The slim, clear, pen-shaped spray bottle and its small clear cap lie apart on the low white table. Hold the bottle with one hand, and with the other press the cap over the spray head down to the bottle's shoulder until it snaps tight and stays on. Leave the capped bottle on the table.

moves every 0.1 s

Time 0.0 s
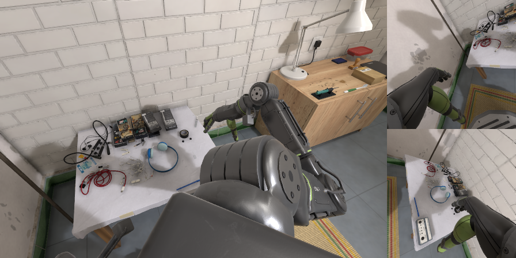C544 R529630376500600499408500540096t515488623i521606624m504606625r487607622l472604602e576609305 L446629270499600500592501460096t515512623i521394624m504394625r487393622l472396602e470632203

R499501500 L499501500
R499500500 L499502500
L499504499
Re501503502 L499507499e500505500
Re502506503 L499509500e500509502
Re502507504 L500510500e500511503
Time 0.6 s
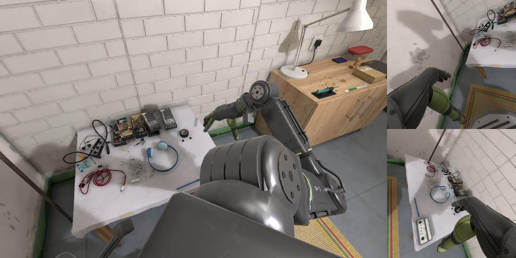C544 R521630370500600499408500540096t515488623i521606624m504606625r487607622l472604602e568610299 L438631265499600500592501460096t515512623i521394624m504394625r487393622l472396602e462634197

Re502508505 L500512499e499512501
R499500499e502509506 L499515499e499514501
Re503510507 L499517500e500516501
Re503511508 L499518500e500517501
Re502512509 L499519500e500518501
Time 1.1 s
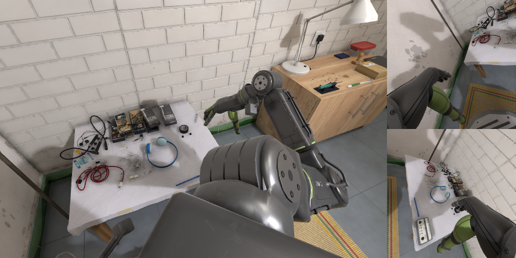C545 R524620374500600499408500540096t515488623i521606624m504606625r487607622l472604602e572605306 L442629268499600500592501460096t515512623i521394624m504394625r487393622l472396602e466632201

Re502512509 L499521500e500519501
R499500499e503512509 L499522500e500520500
Re502512510 L499523499e500520499
Re502512510 L499523499e500520499
Re502511510 L500523500e500520500
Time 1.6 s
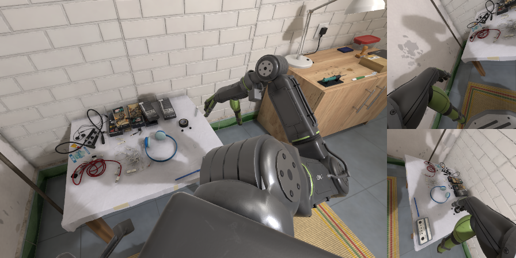C545 R528609373500600499408500540096t515488623i521606624m504606625r487607622l472604602e577602310 L446629267499600500592501460096t515512623i521394624m504394625r487393622l472396602e469633199

Re501511511 L500522500e500520500
Re501511510 L499522500e500520500
R499501499e501511510 L499521500e500520500
Re501511510 L499520499e500520501
R499501500e500511511 L499519499e500520502
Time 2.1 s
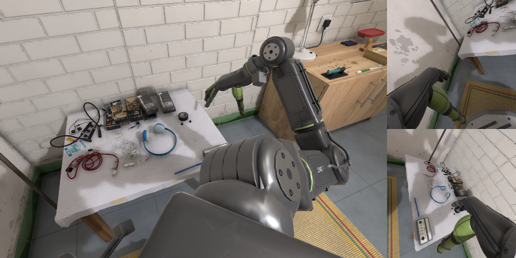C545 R525597373500600499408500540096t515488623i521606624m504606625r487607622l472604602e574596316 L442630268499600500592501460096t515512623i521394624m504394625r487393622l472396602e466632199

Re500510511 L500517500e499519504
Re500509510 L500515500e499517504
R499501499e500507508 L499514500e499513502
Re500505506 L499512500e500510501
R499501500 L499510500e500508500
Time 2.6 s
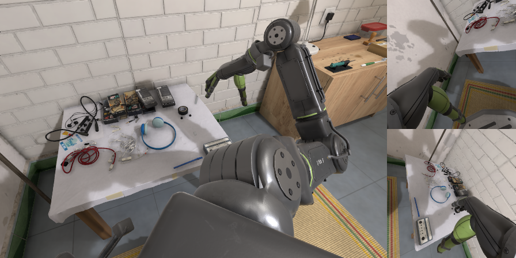C544 R526588371500600499409500541096t515488623i521606624m504606625r487607622l472604602e576591319 L443628267499600500591501459096t515512623i521394624m504394625r487393622l472396602e466631199

L499507500e500506500
L499505499e500503500
hold
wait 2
Lm500503500
Li498500500m500520498r500513502l500503502
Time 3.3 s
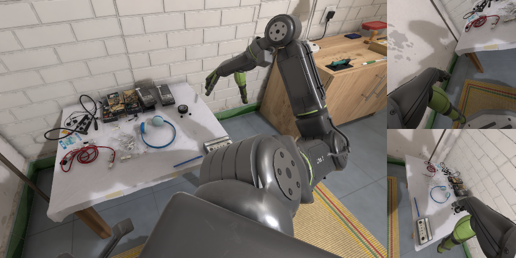C544 R524585377500600499408500540096t515488623i521606624m504606625r487607622l472604602e573589326 L441627271499600500592501460096t515512623i521394624m504395625r487393622l472396602e465630204

Li496500500m500547483r501546492l502524507
Li495500500m502554459r502560468l506556494
Lm503537455r502547450l507559464
Li498500500m502513470r502519457l504535454
Ll501507469
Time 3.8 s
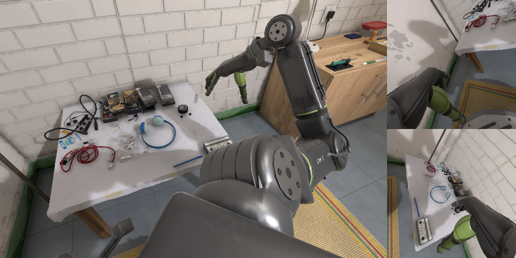C544 R524585377500600499408500540096t515488623i521606624m504606625r487607622l472604602e573589326 L441627271499600500592501460071t515512623i516396624m506456578r490460575l479462573e465630204

Lm500500496l500499487
Lr500499497l500499496
Rm500497500 Lr500500498l501500498
Ri498500500m500480498r500487501l500497502 Lr500500499l501500499
Ri496500500m501453483r500460494l502476507
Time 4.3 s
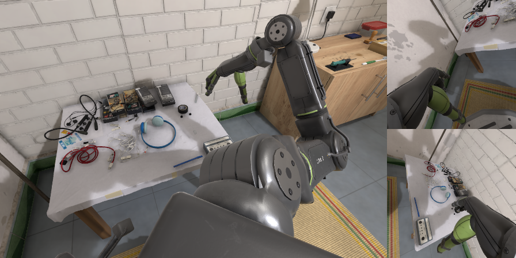C544 R524585377500600499408500540096t515488623i521606624m504599625r487603622l472604603e573589326 L441627271499600500592501460072t515512623i515394624m506456574r490460566l479461560e465630204

Ri495500500m502445459r502440468l506444494
Rm502463455r503452451l507441464
Ri498500500m501487469r502478455l504465454
Rr501496477l501493469
Rl500501487
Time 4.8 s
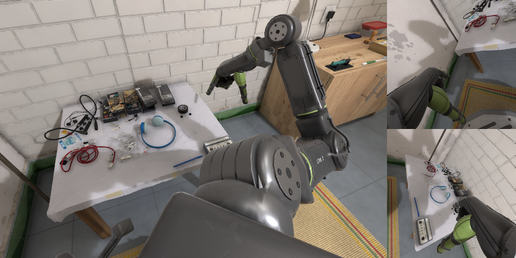C544 R524585377500600499408500540072t515488623i515605624m506544575r490540569l478538565e573589326 L441627271499600500592501460072t515512623i515394624m506456574r490460566l479461560e465630204

R499501500t500502501i500498501r500500497
R497505508502499499500t500512501i500489501
R494510520505498498500i500488501
R491515533508497498500t500512501i500488498
R489519542510496497500i500488488
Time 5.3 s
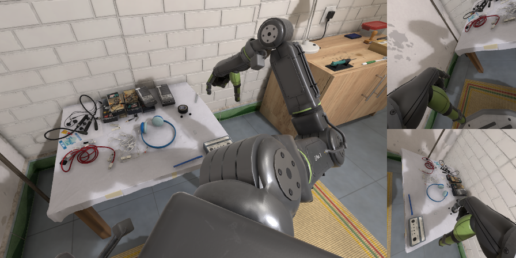C544 R522589386502600506407499537052t515501626i515591625m506544574r490540566l478539560e572589328 L441627271499600500592501460072t515512623i515394624m506456574r490460566l479461560e465630204

R488522546511495497500t500504497i501487483
R487522547512495497500t500506492i501490486
R488522547513496497500t500511485i501490494
R488522547513496497500t501510485i501491499
R488522548512495497500t501510490i501495500
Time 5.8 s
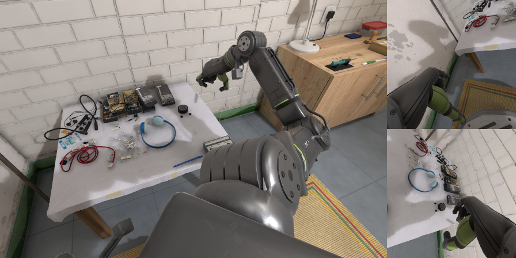C544 R516601412506596527404498529028t516514611i517572608m506544574r490540566l478539560e566587336 L441627271499600500592501460072t515512623i515394624m506456574r490460566l479461560e465630204

R488522548512495497500t501510496i500497500
R488523547513496497500t500504499
R487523547513496497500t499500499i500496499m500500498r500501499l500501498
R487523547512495497500t500501499i500499500m501500500r500501500l500500499
R488523547512495497500t501502500
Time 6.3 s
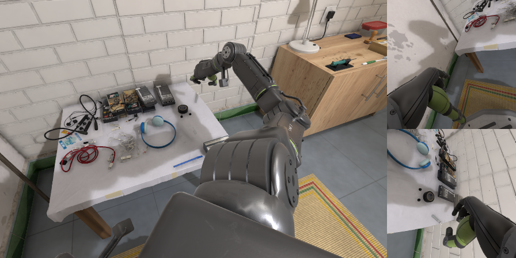C544 R509614439508588547402499519019t516521607i517567608m506544573r490540565l478539559e556582347 L441627271499600500592501460072t515512623i515394624m506456574r490460566l479461560e465630204

R490526542511496497500t500502499i500499499m501500500l501500500
R493530534509497498500t500502500i500501500m499500500l501500500
R495532525507498499500m499500500e474500512
R497531514e479505507
R499528506502500500500e484510502
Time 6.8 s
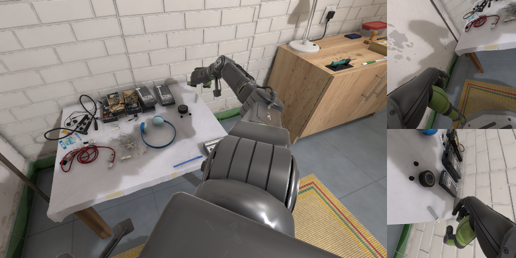C544 R509630451510580559401501515016t517525606i517569608m506544574r490541566l479539559e544581349 L443627266499600500591501459072t515512623i515394624m506456574r490460566l479461560e467631199

R499522501
R499513500
hold
R500502500
hold
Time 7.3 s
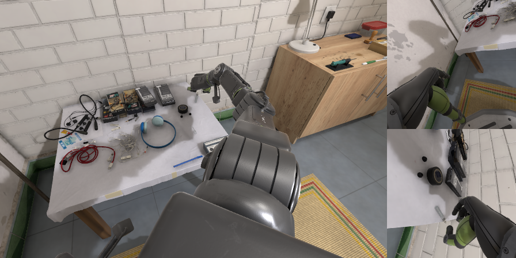C544 R506636456509580560401500514016t517525606i517569608m506544574r490541566l479539559e538584355 L441627271499600500592501460072t515512623i515394624m506456574r490460566l479461560e466630204

hold
R494509497
R488518496
R488522497
R492521497
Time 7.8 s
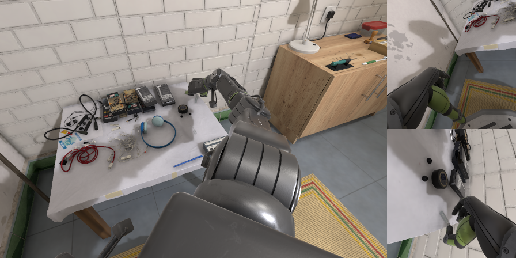C544 R502642455509580559401500514016t517525606i517569608m506544574r490541566l479539559e535587354 L441627271499600500592501460072t515512623i515394624m506456574r490460566l479461560e466630204

R496513498
hold
R500500500
hold
hold
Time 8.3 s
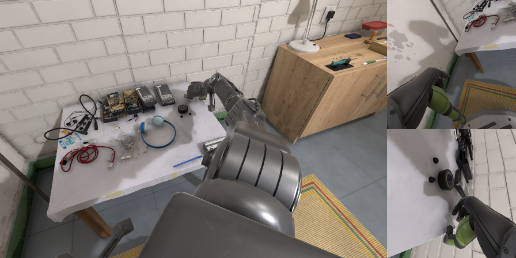C544 R501645455509580560401500514016t517525606i517569608m506544574r490541566l479539559e533588354 L441627271499600500592501460072t515512623i515394624m506456574r490460566l479461560e466630204

hold
R500502500
R500504500
R499505499
R499505499
R500505500501501500500
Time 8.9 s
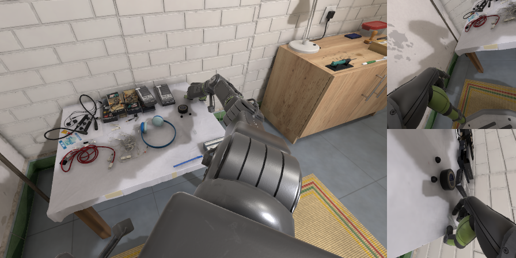C544 R501647455509580560401500514016t517525606i517568607m506544574r490541566l479539559e532589354 L441627271499600500592501460072t515512623i515394624m506456574r490460566l479461560e466630204

R500501500500500500500
R500500499t501500500
hold
hold
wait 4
R500502500
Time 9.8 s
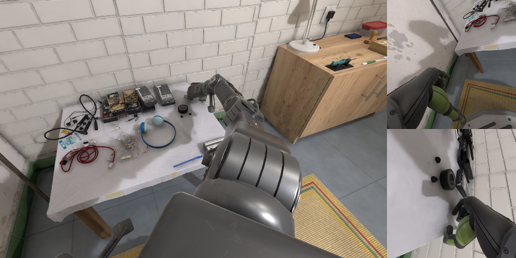C544 R501647455509580560401500514016t517525606i517569608m506544574r490541566l479539559e532589354 L441627271499600500592501460072t515512623i515394624m506456574r490460566l479461560e466630204

hold
hold
hold
Rt500505500i500495500
hold
hold
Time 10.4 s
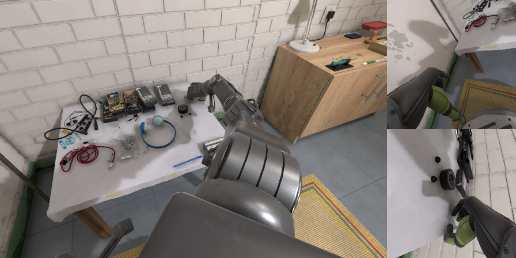C544 R501647455508580560401500514011t517528606i517566608m506543574r490541566l479539559e532589354 L441627271499600500592501460072t515512623i515394624m506456574r490460566l479461560e466630204

Ri500495500
Rt500501500
R500503499t500502500i500495500
Rt500503500i500495500
R500502499t500503500
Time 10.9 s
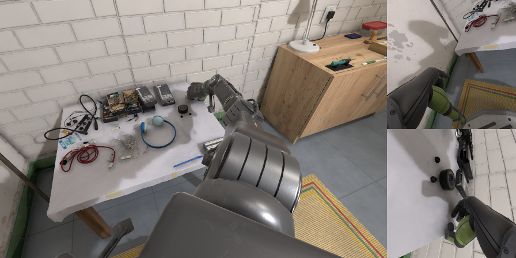C544 R501647455508580560401500514006t517532606i518561608m506543574r490541566l479539559e532589355 L441627271499600500592501460072t515512623i515394624m506456574r490460566l479461560e466630204

Rt501503500i501495500
Rt501503500i501495500
Rt500503500i500495500
Rt500499499i500499499
Rt500502498i500497498m500500498r500500498l500501499
R501502500i501497498m500500497r500500497l500500497
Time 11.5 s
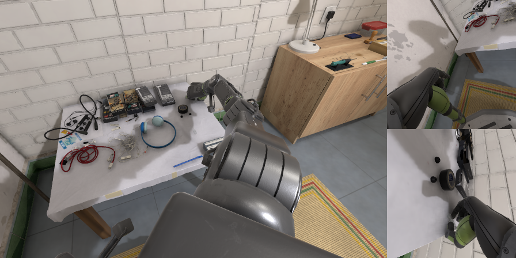C544 R501647455508580560401500514002t517534606i518557607m506543573r490541565l479539559e532589354 L441627271499600500592501460072t515512623i515394624m506456574r490460566l479461560e466630204

Rt501503499m500500497r500500497
Ri501496499m500500497r500500497l501500498
Rt500503499m500500497r500500497l501501498
Rm500500497l501501498
Rm500500497r500500497l500500498
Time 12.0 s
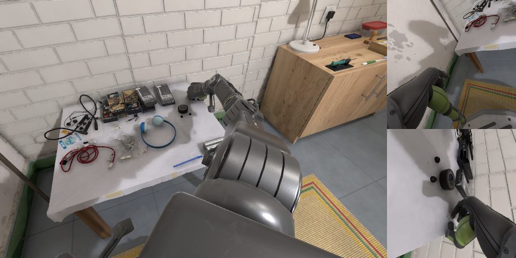C544 R501646455508580560401500514001t518534606i519557608m506544568r490541561l479540555e532589355 L441627271499600500592501460072t515512623i515394624m506456574r490460566l479461560e466630204

R500496499t500505498i500495498m500500497l500500498 L495501501500500499500t500491502i500509502
R500482499t501507496i501493496r500501498 L484501502502499497500t500488502i500511502e486498502
R496467495501499500500t501505497i501494497m500501498r500501498l500501498 L473500505503497495500t500487501i500513500e472496502
R491457484502495501500t501503498i501497498e534494491 L462500508504496493500t500491497i500511493e461492503
R485459472503490502500i501496498r500501499l500501499e535500485 L459498511506495490500t500491492i500511488e458489504
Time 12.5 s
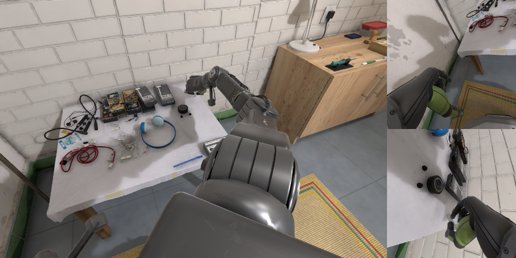C544 R500634452506579561401500511002t518534606i519557608m506544564r490541557l478541552e543586352 L431627274506600504593495463048t515497624i515412624m506456574r490460566l479461560e455628205

R480472459505485502500t500504498i501495498e532509479 L463495514508493486500t500489485i501511484e464488507
R476485451505482502500t500505497i501495497m500500499r499501499 L471493517510492484500t500490485i501510489e472487510
R475493448506481503500t500506497i501494497 L480492518510491483500t501489490i501509495e478488510
R475495447506481504500t501507497i501493496r500501499 L487491518510491483500t499499498i499499500l500500499e482489510
R475497447506481504500r500501499 L492491518510492483500t500495498i500502499m500500498r500499498l500500498e485490508
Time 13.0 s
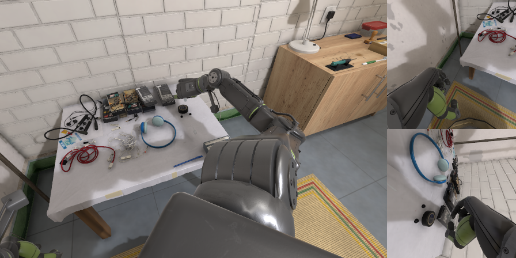C544 R487624427482572567402495479002t518534606i519557608m506545563r490542556l478541551e557594339 L418623284534591523593472475025t516482608i516426608m506456574r490460566l479461560e440622210

R474498448506480503500l500501499 L495491518510492483500t501496499i501503499m500501500r500499500l500500499e486491506
R474497448506480503500t501508496 L497491518509491483500t501497498i501504499m500500501e488491505
R474497448505480503500 L498492518509491483500m500500501r500500501e489492503
R473497448505480504500 L499492518510491483500l500500501e490494501
R473498448506480504500 L499492517510491483500i500502500e491495500
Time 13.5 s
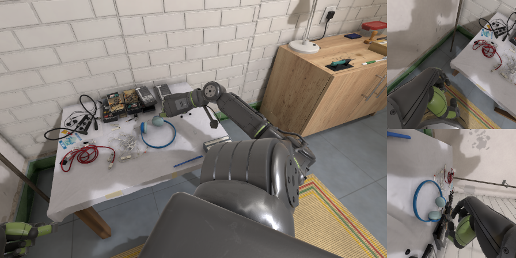C544 R472621398454563563417494445002t518534606i519557608m506545563r490543556l478542551e561601329 L417617295555571545583447483021t516479606i517429607m506456574r490459566l479461559e433617212

R474497449506480503500 L499491517509492483500t500499500i499500500e491495500
R474497449506480503500 L499491518509492483500t500498500i500502500r500500499e492495499
R473497449505480504500 L500492518510491483500i500499500r500501500e493496498
R473496449505480504500 L501493519510491483500e494497497
R474497449506481503500 L503493522509492483500e495497499
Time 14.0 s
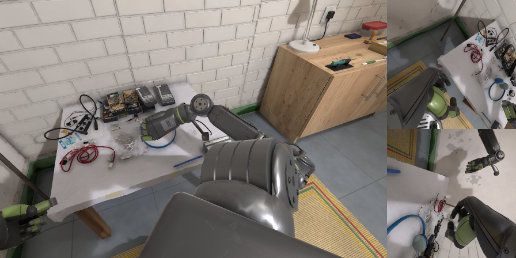C544 R456618369429552547443498418002t518534606i519557608m506545563r490543556l478542551e560605325 L418611306564541565564425483019t516477606i517429607m506456574r490460566l478461560e429615211

R474497450506481503500 L506494525509492483500e497497501
R474497451505480503500 L510496528509492484500r500499500e499498504
R475496452505481503500 L513498529507493488500e499497506
R477497455505483503500 L515500525504496493500e498495507
R480497462505485502500 L514502519e497494506
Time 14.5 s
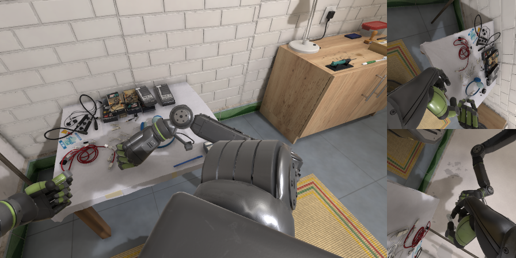C544 R442616342414544525475505403002t518534606i519557608m506545563r490543556l478542551e555607329 L424607322563515576546414479019t516477606i517429607m506456574r490460566l478461560e428613214

R485498472503489502500 L511504514e497495505
R490499481502492501500t501507497m500501499 L508503510500500500500e497495504
R493500488501495501500t501506498i501494497 L506502507e496496503
R495500493501497501500t500503499i500496498 L504502504e496497501
Ri500497498m500499501r500500501l501499501 L501502502
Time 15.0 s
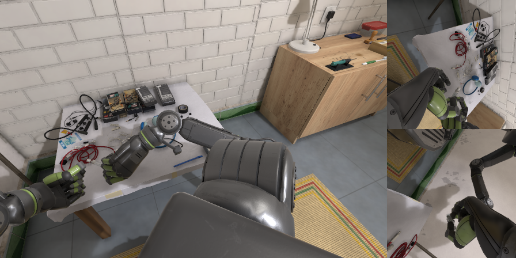C544 R436615331410541514489509401002t518534607i519557608m506546562r490543556l478542551e550607332 L429609327563515577546414479019t516477606i517429607m506456574r490460566l478461560e426610216

Rt500503498m500499502
Rr500499501l501499501
R500501499
hold
hold
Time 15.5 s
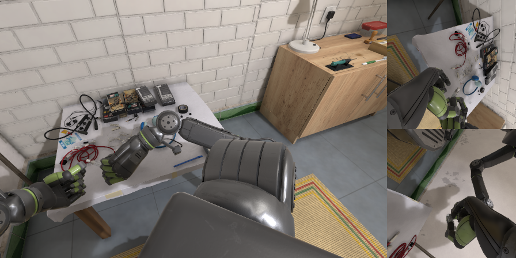C544 R436614331410541514489509401002t518534606i518557608m506544564r490542557l479541552e550607332 L429609327563515577546414479019t516477606i517429607m506456574r490460566l478461560e426610216

L500501499
R499502499
L499502499
hold
hold
L505505504t501497500i500503500e497497500
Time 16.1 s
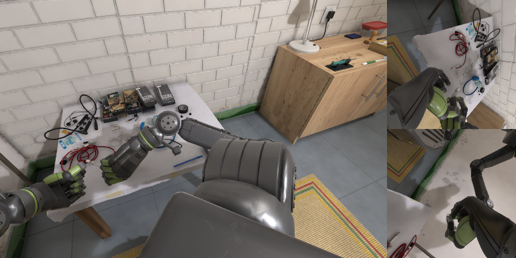C544 R436615331410541514489509401002t518534606i518557608m506544564r490542557l479541552e550608332 L429609327563515577546414479019t516477606i517429607m506456574r490460566l478461560e426610216

L511510509501501501500t500498500i500502500r500500499e495495501
L513510513t500498500i500502500r500501500e494493504
L512508513500501501500t500498500i500502500m500500499r500500499l500500499e495492506
L508504508t500499500i500501500m499500500r500500501l501500500e497494505
Lt500499500i500503499m500500499r500500499l501500499
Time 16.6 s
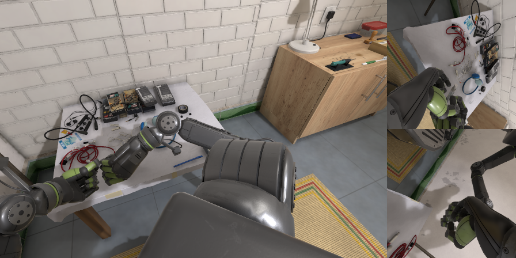C544 R436615331410541514489509401002t518534606i518557608m506544564r490542557l479541552e550608332 L434613333564516576547415478014t517474606i517432607m506456574r490460566l478461559e423607217

Lt500500501i500500501m500500501r500500501l501500500
Li500500501
Lt501496500i501504500m500500501
Lt501495500i501505500
Li501505500
Li500505500
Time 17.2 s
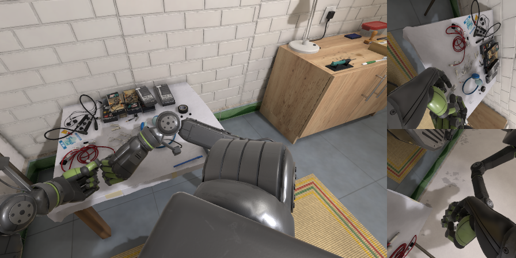C544 R436615331410541514489509401002t518534606i518557608m506544564r490542557l479541552e550608332 L435613333564516576547415478007t518469607i518437608m506456574r490460567l479461559e423607217

Lt500499500i500505500
Lt500498500i500505500
Lt500497500i501505500
Lt500496500i501505500
Lt500500499i500501499r500500499
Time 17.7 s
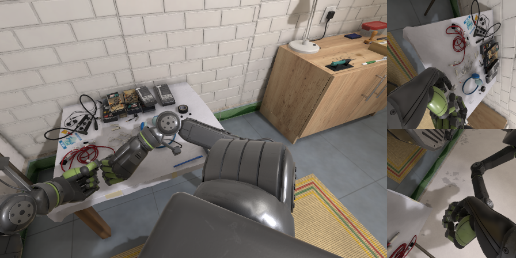C544 R436615331410541514489509401002t518534606i518557608m506544564r490542557l479541552e550608332 L434613333564516576547415478002t518467607i519443609m506457574r490460567l479461559e423607217

Lt500498497i500503497m500500497r500500497l500499498
Lt500497497l500500497
Lt501496498i501504498m500500497r500500497
Lm500500497r500500497l500500498
Lm500500497r500500497l501500498
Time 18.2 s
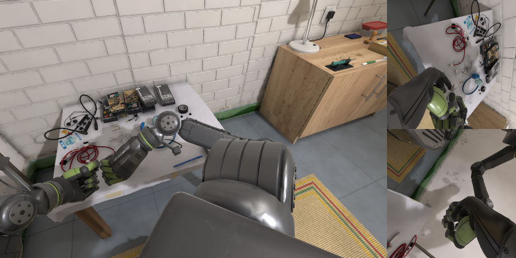C544 R436615331410541514489509401002t518534606i518557608m506544564r490542557l479541552e550608332 L435613333564516576547415478001t518466606i519443608m506456570r490460562l479461556e423607217

Lt500497499m500500497r500500497l501499498
Rt500502499m500500501r500500501l500500501 Lm500500497r500500497l500499498
Rt500501500i500499500r500500501
Rt500499500i500501500m500500499r500500499l500500499 Lm500500497r500499498l500499498
Rt500496501i500503500m500500499r500500499l500500499
Rt500494501i499505499
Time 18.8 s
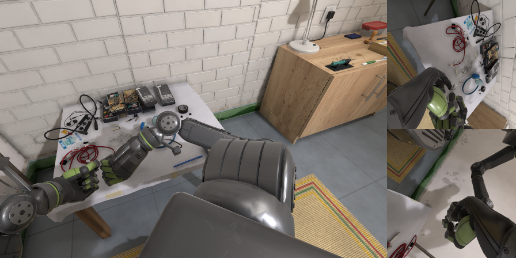C544 R436615331410541514489509401005t518531607i518559608m506544564r490542557l478541552e550608332 L434613333564516576547415478001t518466606i519443608m506456565r490459558l479459552e423607217

Rt499491500i498511500m500499505r500498503l500500502 Lm500499499r499499499
Rt499495499i499509500m500500506r500499506l501499505
Rm500500506r500499506l500499504
Ri500501500m500500505
Rm500500504r500500502l500500502
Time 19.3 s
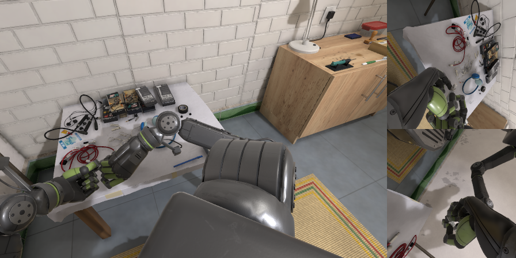C544 R436615331410541514489509401016t517525606i517569608m506544571r490540563l478540556e550608332 L434613333564516576547415478001t518466606i519443608m506455564r490459557l479459552e423607217

Rr500500502
Rr500500502
Rm500500501l500500502
R502500500r500500501 Lt501496498i501506497r500499500
R514495499500501499500 Lt501493497i501508496
R527491500498502498500l501499501 Lt501492496i502510495r500499499
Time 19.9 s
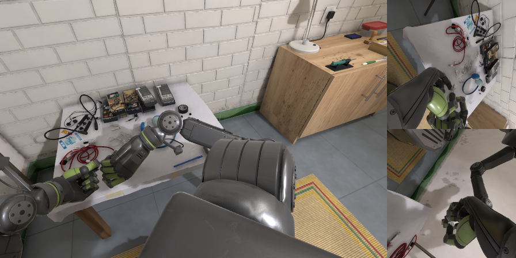C544 R438614331410541514488509401016t517525606i517569608m506544574r490540566l478540559e552607331 L435613333564516576547415478001t518466606i519444608m506455564r490458557l479459552e423607217

R538492511495507495500 Lt501491496m500500499l500499499
R543497524492513491500 L500501500501500501500i502510494
R541502534489517488500 L499501502502500507500t501490496i500510494r500499499e493495499
R536506540487520486500 L498502505503501514500e486488499
R533509543487521485500 L497503508504501520500e481480500
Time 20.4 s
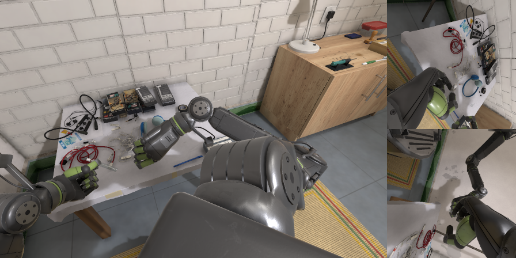C544 R460613345424559527464497407016t517525606i517569608m506544574r490540566l479539560e566601323 L434613334562520576556421475001t518466607i518444609m506455563r490457556l478458551e420605217

R533509544487520485500 L497504509505502524500e479475501
R533509544487520486500 L498505509505502526500e480473503
R533509544488521486500 L498506509505502526500e484474506
R533509544488521485500 L498507509506502526500e489477508
R532509545488520485500 L497509509506502526500e498490508
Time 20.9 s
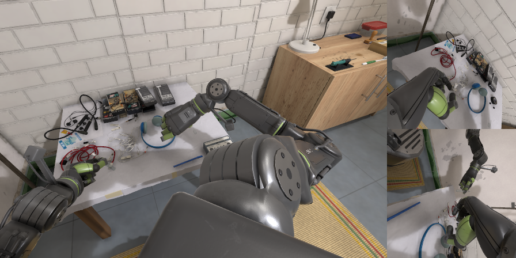C544 R481619370456584532430491429016t517525606i517569608m506544574r490540566l479539560e571592327 L432617339550541576585459466001t518466607i518444609m506455563r490457556l478458551e411591219

R532509545488520486500 L497512509505502527500e507505507
R532511544488520486500 L498517508505502525500e515517505
R531518542488519486500 L498524506504501519500e517521502
R527525538490517488500 L498530504503500512500e516520501
R517531524494511492500 L499526501502500506500
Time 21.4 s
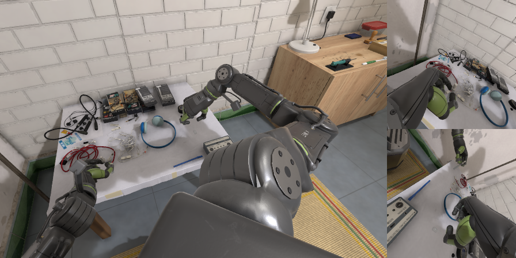C544 R498626391487597522409497458016t517525606i517569608m506544574r490540566l479539560e568583337 L431626343536551578592496461001t518466607i518444609m506455563r490457556l478458551e418599222

R507532511498505496500 L500517500
R502526503 L499508500
R500518500
L499501499
R500503499
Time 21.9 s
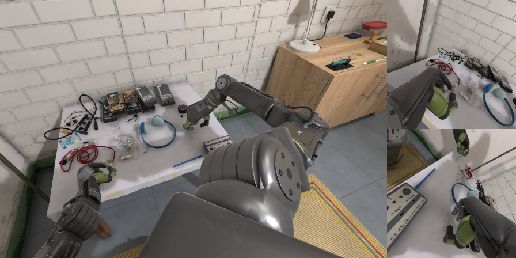C544 R501639396493598519407501464016t517525606i517569608m506544574r490540566l479539560e566585338 L431632343534551579592500460001t518466607i518444609m506455563r490457556l478458551e420601221

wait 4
R499500500
hold
hold
R500500500
hold
hold
R495507500500499500500 L500501500499500501500
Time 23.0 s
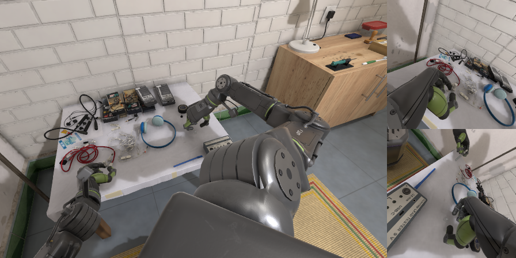C544 R501639396493598519407501464016t517525606i517569608m506544574r490540566l479539560e566585338 L431632343534551579592500460001t518466607i519444609m506455563r490457556l478458551e420601221

R492514501 L500502500499500503500
R493517501500499500500 L500502500499500503500
R496517500 L499503499499500503500
R498511500 L499502500499500503500
L500502500499500502500
